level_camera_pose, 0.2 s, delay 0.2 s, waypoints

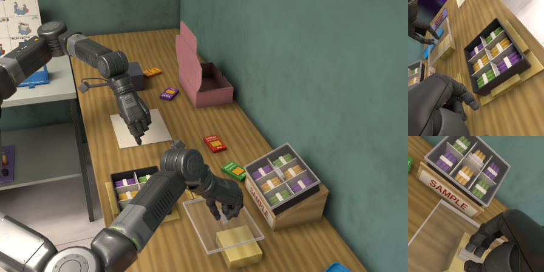R 78 751 729, 3 100 1, 94 -3 33, 8, tips 15 35 124, 23 57 126, 7 58 125, -10 40 61, -21 39 55. L -175 745 1033, 15 98 11, -47 -3 88, 25, tips 15 -19 124, 15 -75 126, 6 -43 74, -10 -41 66, -21 -39 59. Base. Camera 853, 2 58 81, 100 -4 0
R519688432503600501594497533008t500500500i500500500m500500500r500500500l500500500 L456686508515598511453497588025t500500500i500500500m500500500r500500500l500500500 B500500500

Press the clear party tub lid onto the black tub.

R498687446503600502595497532000t502518493i498490496m499491496r500501497l500501497 L449683524501600501444500583024
